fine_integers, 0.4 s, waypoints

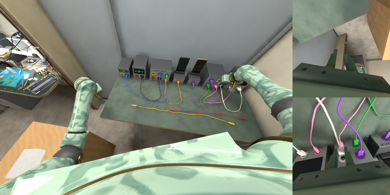R 477 -655 97, 38 -15 -91, 34 94 -1, 20. L 531 254 125, 44 25 -87, -51 86 -1, 26. Base. Head -11 57. Camera 107 -14 654, 54 -10 -84, -19 -98 0
47741,-65526,9726,4691,26823,-1120,1979,53110,25364,12497,-6984,25346,1699,2578,0,0,0,-1902,9884

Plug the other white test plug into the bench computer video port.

48272,-65793,10175,4605,26251,-1238,0,53107,25366,12501,-6985,25344,1697,2578,-8,8,0,-1893,9883
